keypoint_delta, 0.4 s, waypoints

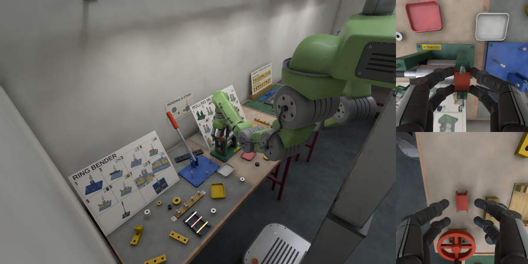R 506 775 1073, 0 100 0, -73 -1 68, 43, tips 19 -29 146, 18 30 146, -18 29 146, -18 -30 146. L 84 709 922, 0 100 0, -71 0 -70, 23, tips 18 20 146, 18 -19 146, -18 -19 146, -18 20 146. Base. Camera 841, -4 58 82, 100 7 0

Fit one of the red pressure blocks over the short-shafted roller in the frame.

R500500500503500497497500503t500500500i500500500m500500500r500500500 L500500500496499496504499504t500503500i500497500m500497500r500504500 B500500500
